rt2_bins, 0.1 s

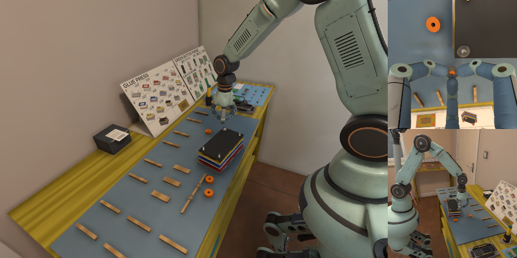R 414 -132 117, 2 0 -100, 63 78 1, 15, tips 0 -16 133, 14 8 133, -13 7 133. Base. Camera 160 536 575, 43 -70 -58, -87 -49 -5

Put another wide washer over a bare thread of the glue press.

0 112 133 133 128 127 128 254 128 128 128 128 128 128 128 128 128 128 128 128
